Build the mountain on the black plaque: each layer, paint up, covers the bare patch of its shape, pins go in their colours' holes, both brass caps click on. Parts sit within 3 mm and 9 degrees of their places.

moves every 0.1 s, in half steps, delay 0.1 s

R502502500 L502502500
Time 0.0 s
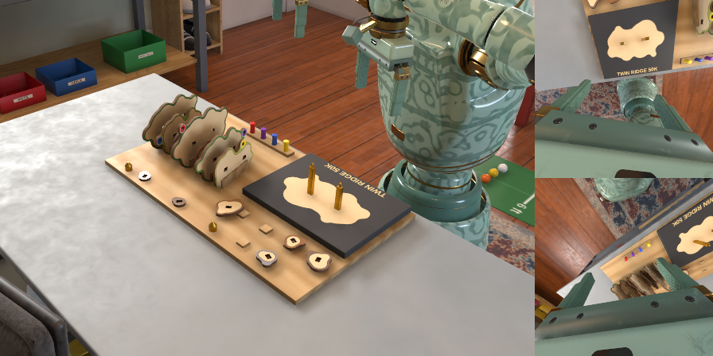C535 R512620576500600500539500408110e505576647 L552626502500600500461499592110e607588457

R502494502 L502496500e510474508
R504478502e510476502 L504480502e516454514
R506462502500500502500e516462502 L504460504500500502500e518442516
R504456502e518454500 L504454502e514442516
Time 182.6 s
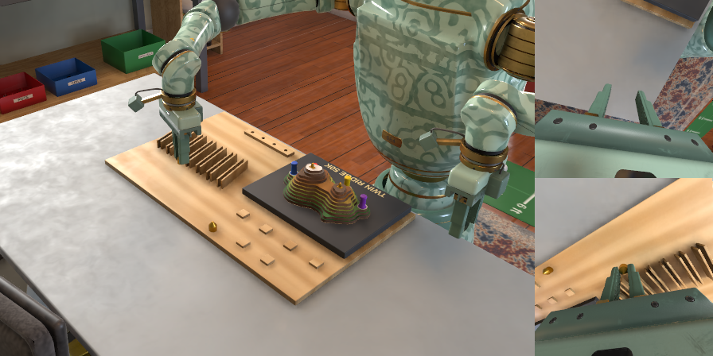C535 R460672517499600500451499587015e473617588 L584656444500600500566500575044e656603441

R631474456
R631472456
R631472456
R633472458
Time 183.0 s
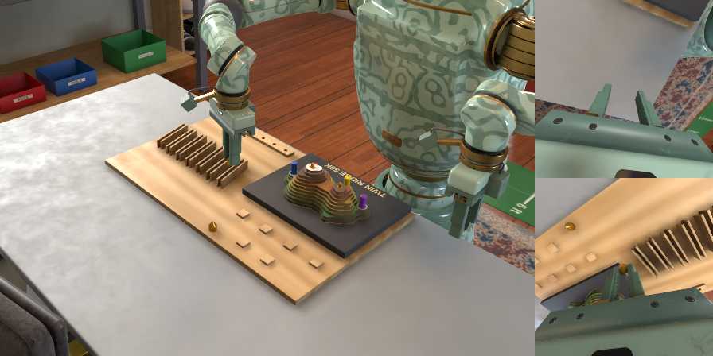C535 R487666508499600500451499587015e476616579 L584656444500600500566500575044e656603441

R631474458
R627478458
R625488460
R623504460e561508425
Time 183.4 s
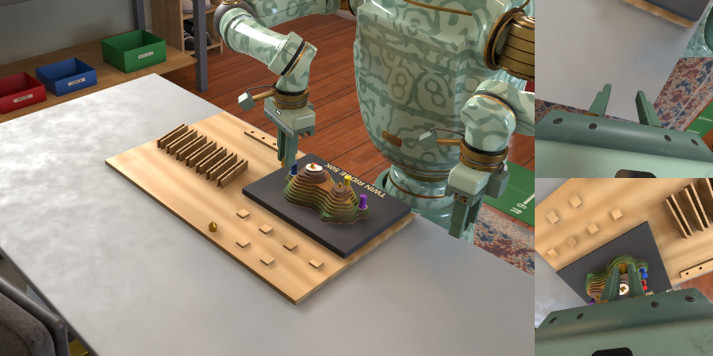C535 R517660497499600501451499587015e487615559 L584656444500600500566500575044e656603441

R604514465
R574518475
R542514489
R516508496
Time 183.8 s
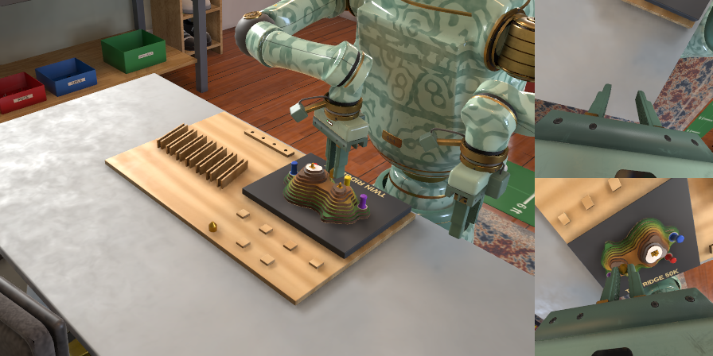C535 R536662491499600501451499587015e496617550 L584656444500600500566500575044e656603441

hold
R500502500
hold
R500504502
R500510502
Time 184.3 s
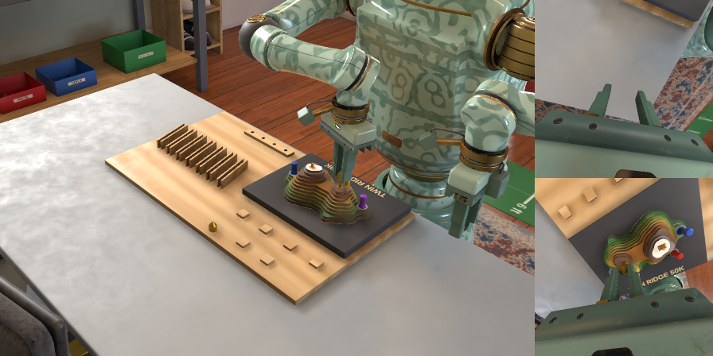C535 R538663491500600500451500587015e497618549 L584656444500600500566500575044e656603441

R500514502
R500516500
R500514500
R500512502
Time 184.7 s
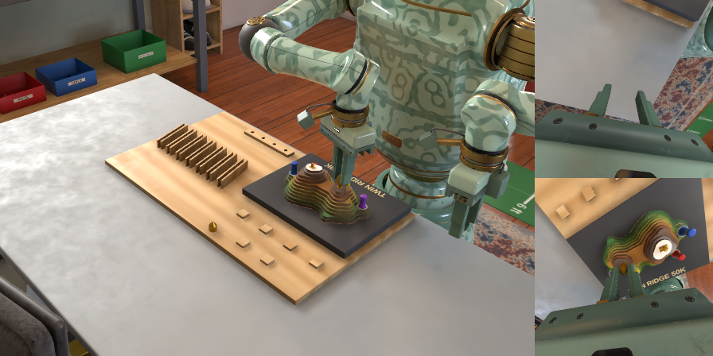C535 R538665491500600500450500587015e497619550 L584656444500600500566500575044e656603441

R500510502
R500506500
hold
hold
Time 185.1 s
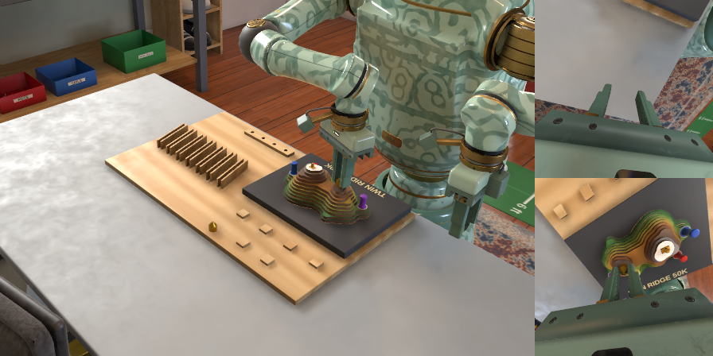C535 R538667491500600500450500587015e497620550 L584656444500600500566500575044e656603441

R500502500500500500510
R500502500500500500507
hold
hold
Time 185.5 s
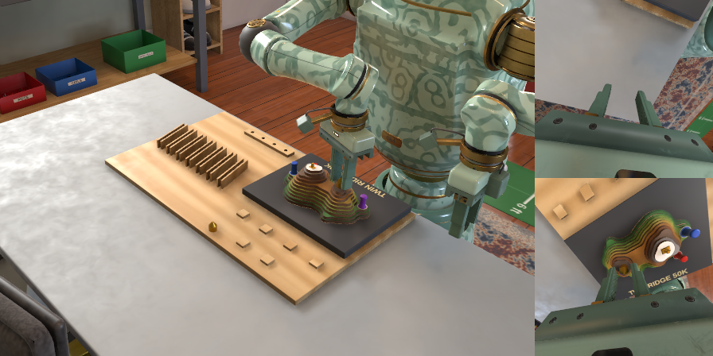C535 R538667491500600501450499587022e497620550 L584656444500600500566500575044e656603441

R500496502
R500488502
R496482508
R492484516
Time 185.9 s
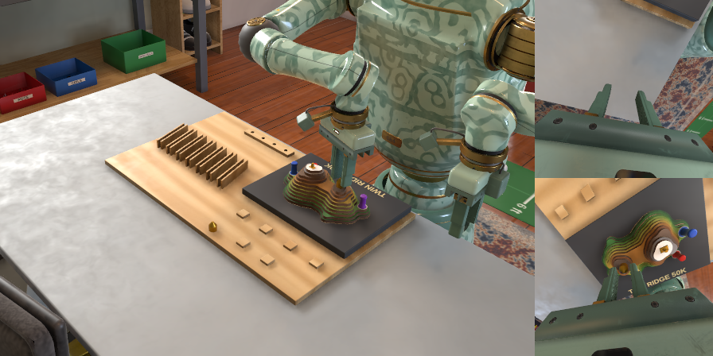C535 R537665491500600500450500587022e497620550 L584656444500600500566500575044e656603441

R490490518
R494500514
R496510510
R498520504
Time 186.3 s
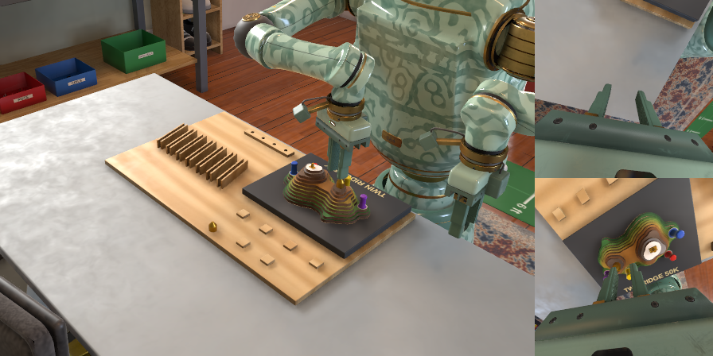C535 R536663494500600500450500587022e495618552 L584656444500600500566500575044e656603441

R500524502
R500526502
R500528502
hold
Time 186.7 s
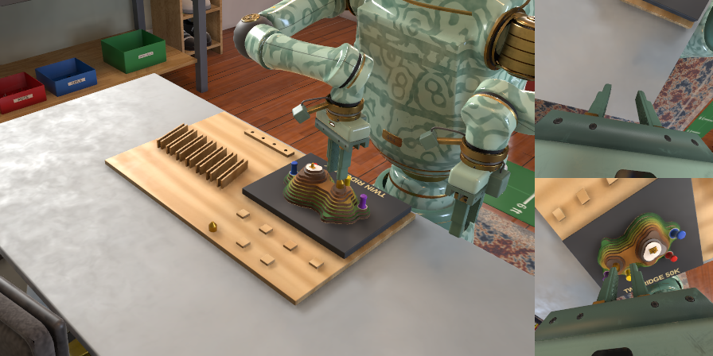C535 R536664494500600499450501587022e494619553 L584656444500600500566500575044e656603441

R500520504
R500506502
R504500498
R508502488
R512510482
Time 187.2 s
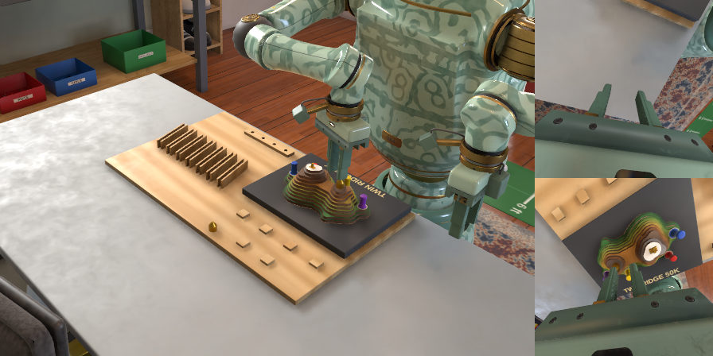C535 R536664494500600500450500587022e494619552 L584656444500600500566500575044e656603441

R510520484
R506522492
R500512498
hold
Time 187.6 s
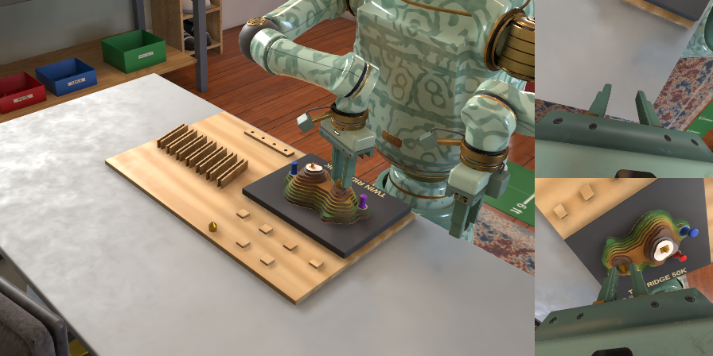C535 R538667491500600501450499587022e497620550 L584656444500600500566500575044e656603441

hold
R502502500498500500497
R500502500500500500496
R500502502500500500500
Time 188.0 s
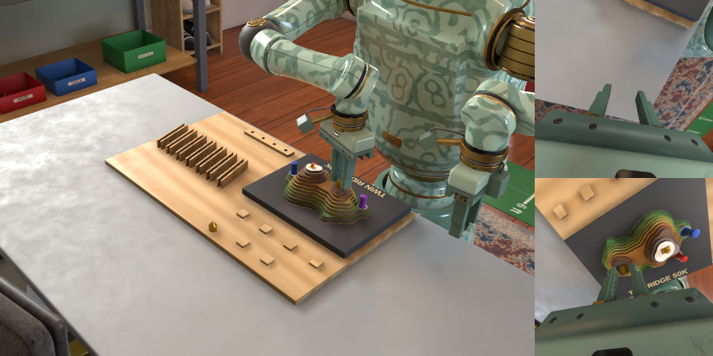C535 R538667491500600500450500587019e497620550 L584656444500600500566500575044e656603441

R500502502500500500497
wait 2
R500500500
R500498500
R500494500
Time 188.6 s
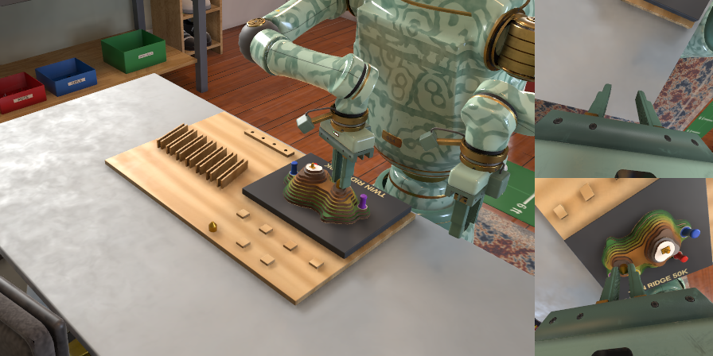C535 R538667491500600500450500587016e497620550 L584656444500600500566500575044e656603441

R500494502
R502496502
hold
hold
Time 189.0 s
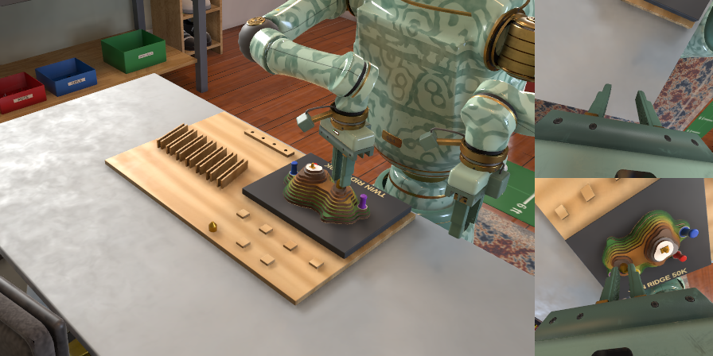C535 R538666491500600500450500587016e497619550 L584656444500600500566500575044e656603441

hold
R500502500
R500506500500500500497
R500508500
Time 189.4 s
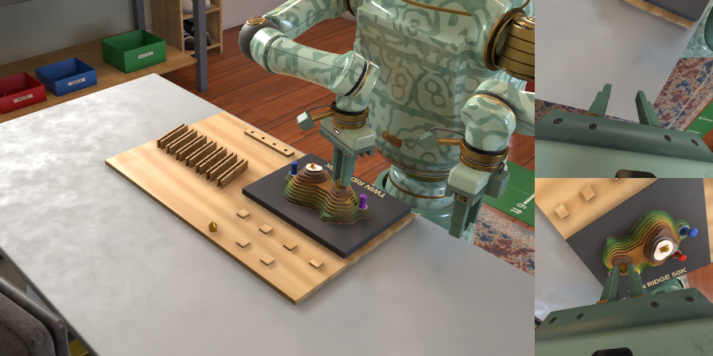C535 R538666491500600500450500587014e497619550 L584656444500600500566500575044e656603441

R500510500500500500508
hold
hold
hold
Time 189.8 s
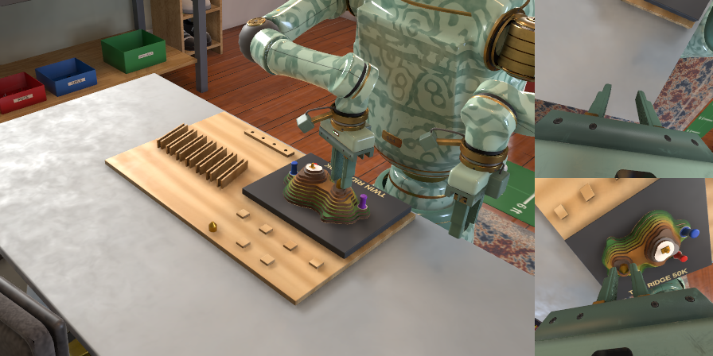C535 R538667491500600500450500587022e497620550 L584656444500600500566500575044e656603441

hold
R500494502
R498486504
R494482512
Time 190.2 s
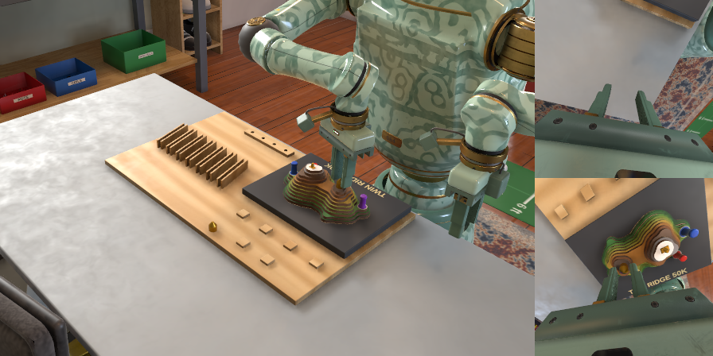C535 R538666491500600500450500587022e497620550 L584656444500600500566500575044e656603441

R492484520
R492494518e488498512
R494506512
R498518506
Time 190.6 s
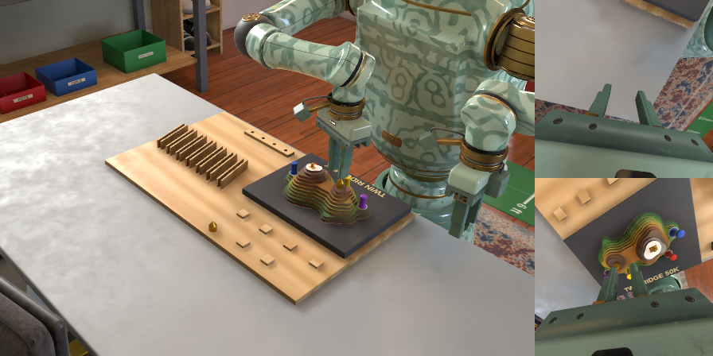C535 R536663494500600500451500587022e495618552 L584656444500600500566500575044e656603441

R500524502
R500526502
R500532502
hold
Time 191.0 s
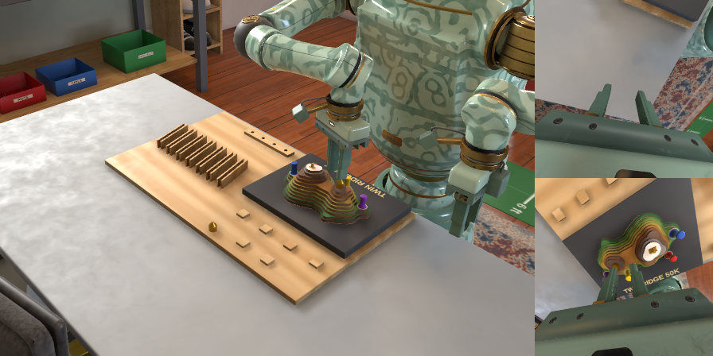C535 R536664494500600499451501587022e494620553 L584656444500600500566500575044e656603441

R500530502
R500514502
R502500500
R506500492
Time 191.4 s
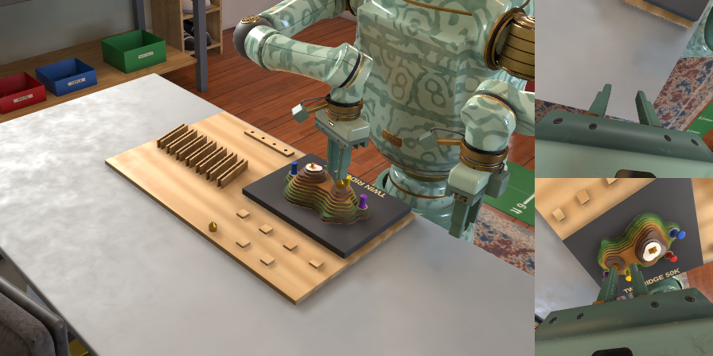C535 R536664494500600499451501587022e494620553 L584656444500600500566500575044e656603441

R512504482
R512514484
R508524488500500500497
R502520494500500500496
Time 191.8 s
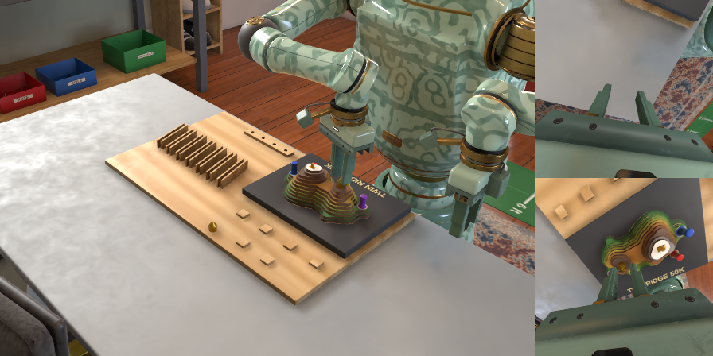C535 R538665491500600500450500587022e497619550 L584656444500600500566500575044e656603441

hold
R500502502500500500497
hold
hold
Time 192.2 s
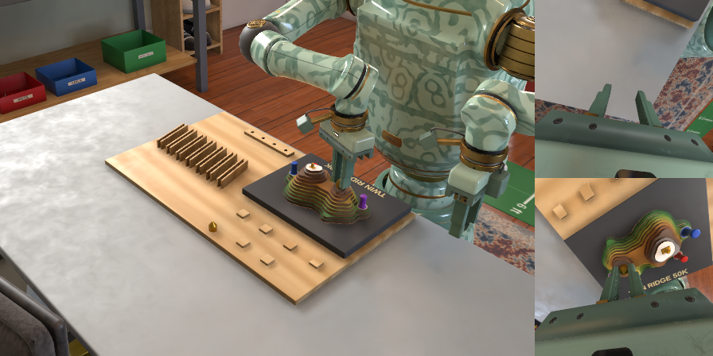C535 R538667491500600500450500587016e497621550 L584656444500600500566500575044e656603441

hold
R500498502
R500494502
R500492500
hold
R502498502
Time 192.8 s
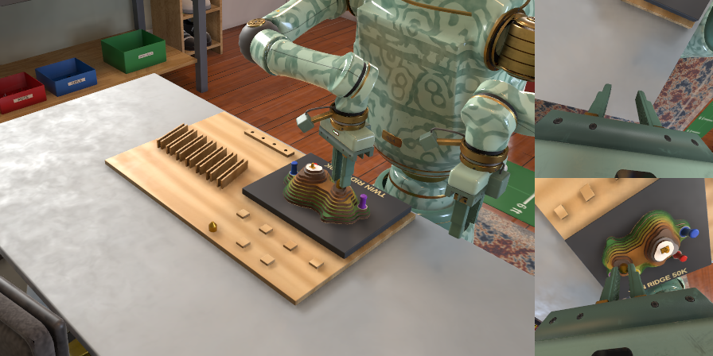C535 R538666491500600500450500587016e497620550 L584656444500600500566500575044e656603441

hold
hold
R500502500500500500497
R500502500500500500496
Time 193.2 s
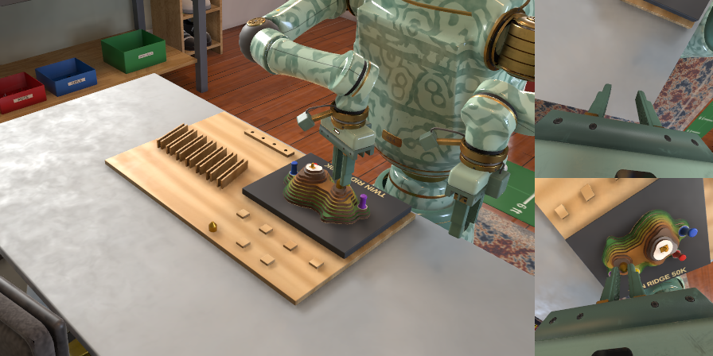C535 R538666491500600500451500587014e497620550 L584656444500600500566500575044e656603441

R500504500500500500511
hold
hold
hold
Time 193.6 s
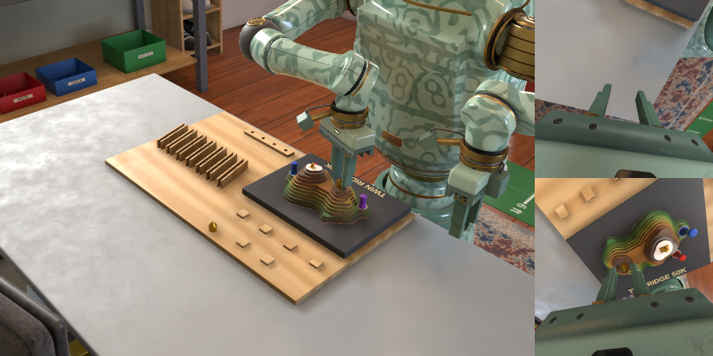C535 R538666491500600501451500587024e497620550 L584656444500600500566500575044e656603441

R500500502
R494488500500498500500
R482478498500496500505
R452478491498488502500
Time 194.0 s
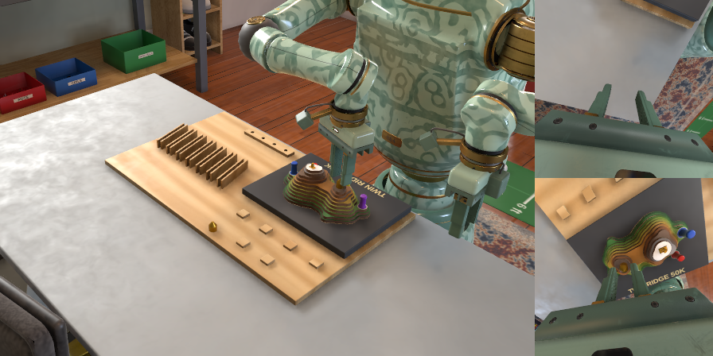C535 R536663490500600501449500586029e497618550 L584656444500600500566500575044e656603441

R422486483498480502500
R400506479498476502500
R388526476496474504500
R384536476496472504500
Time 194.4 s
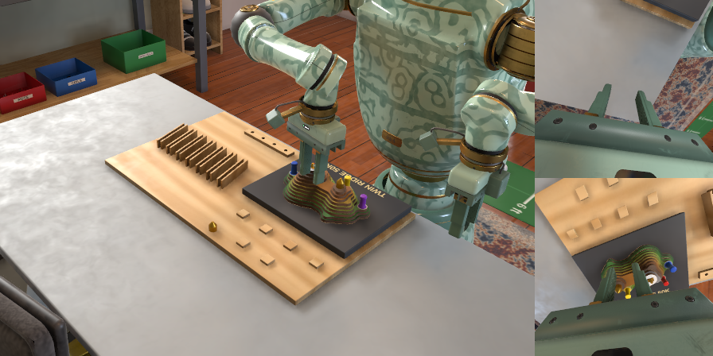C535 R520663487499600499438500578029e493614553 L584656444500600500566500575044e656603441

R384538476496472504500e488506514
R384540474496472504500
R386542474496472504500
R388542476496472504500
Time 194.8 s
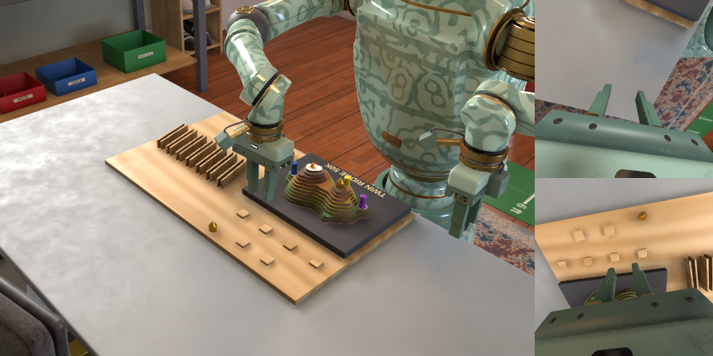C535 R495670482497600497423500564029e490616555 L584656444500600500566500575044e656603441

R398540479494474504500
R424534483496482504500
R454526489498488504500
R482514494
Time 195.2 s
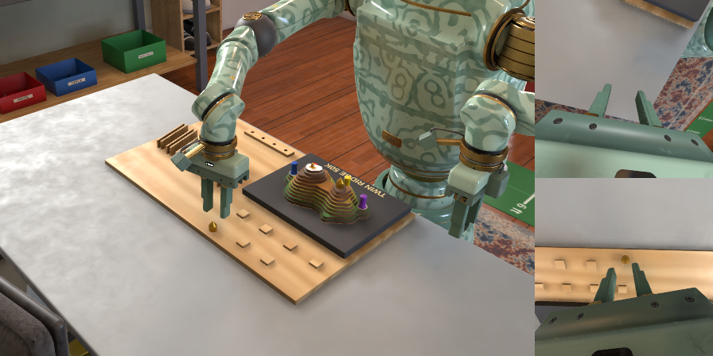C535 R476678478497600494414500551029e494618552 L584656444500600500566500575044e656603441

R494506498
hold
hold
R504516500
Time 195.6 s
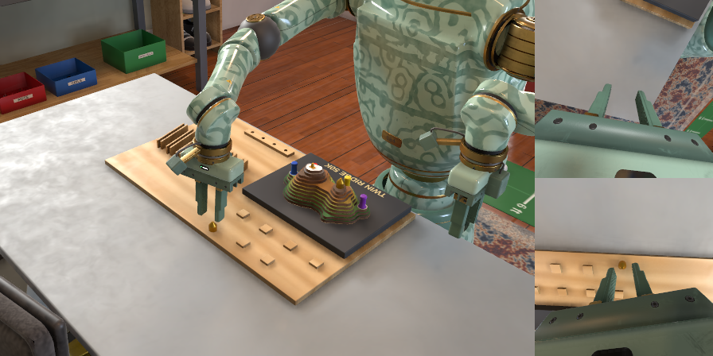C535 R475679477496600494413499550029e496618550 L584656444500600500566500575044e656603441

R504528500
R504532500
R504528500
R504520502
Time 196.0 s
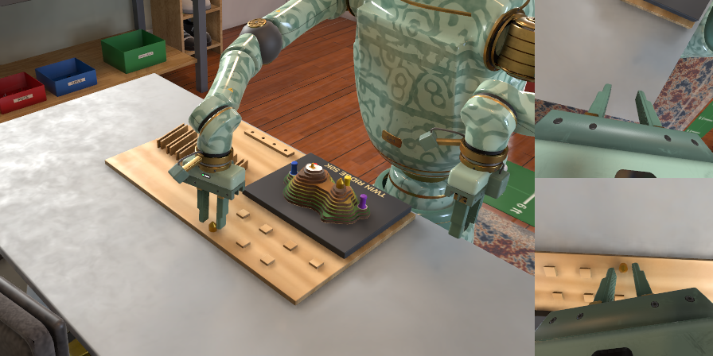C535 R475683477496600494413499550029e497620550 L584656444500600500566500575044e656603441

R502508502500500500471
hold
hold
R500502500
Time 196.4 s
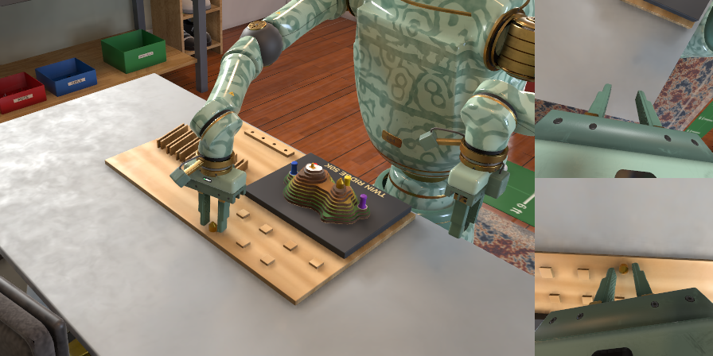C535 R476685478496600494413499549029e497621550 L584656444500600500566500575044e656603441

hold
hold
R502498500
R508484504
R518468510
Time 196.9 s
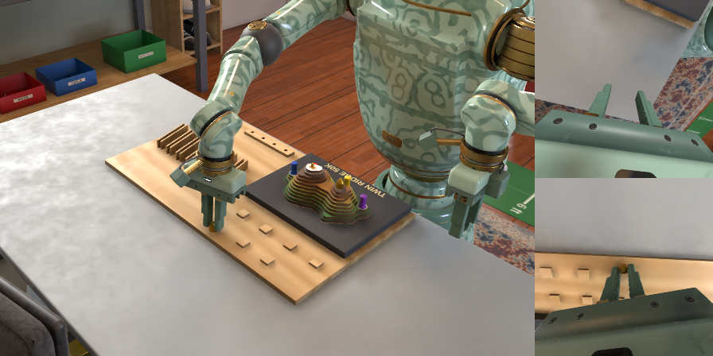C535 R476685478496600494413499550015e497621550 L584656444500600500566500575044e656603441

R548452527
R577442541
R597440553e453476551
R605444557
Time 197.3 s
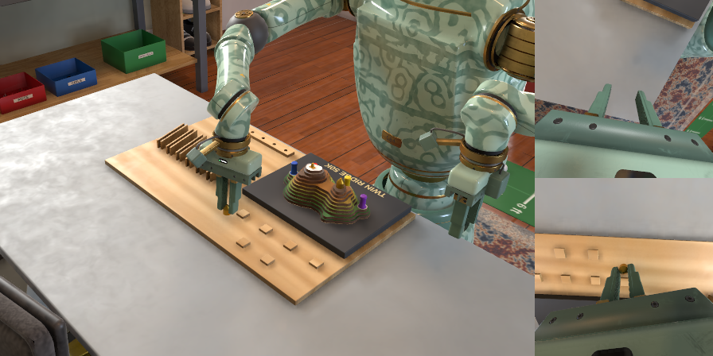C535 R488674484495600493413499550015e486617561 L584656444500600500566500575044e656603441

R609448559
R609450559
R607458557
R601468553
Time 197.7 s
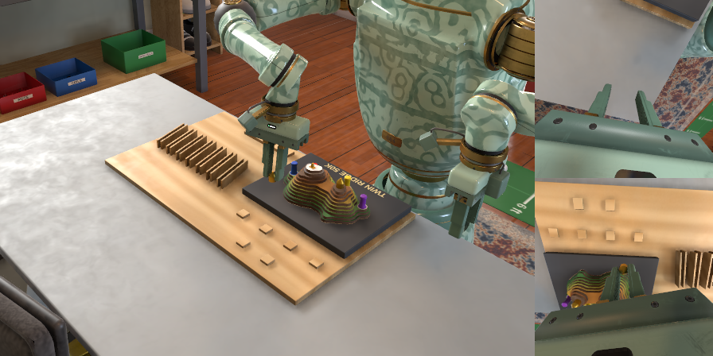C535 R507664494495600493413499550015e483614565 L584656444500600500566500575044e656603441

R579486541
R552498527
R526504514
hold
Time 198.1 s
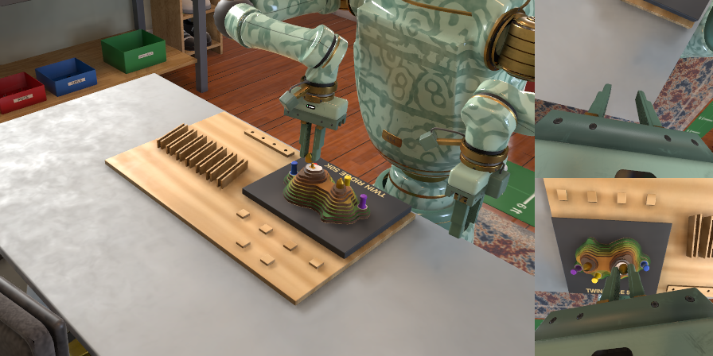C535 R523660503495600494413499550015e483612564 L584656444500600500566500575044e656603441

hold
hold
R502506500
R502512500498500500500
R500516500
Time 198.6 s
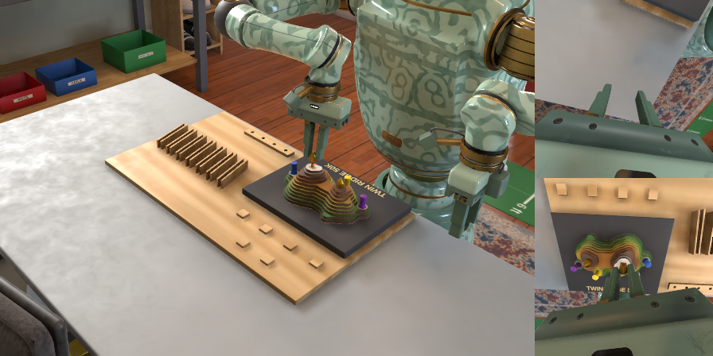C535 R525660504496600494413499550015e484613564 L584656444500600500566500575044e656603441

R500516500
R500514500
R500510500
R500506500
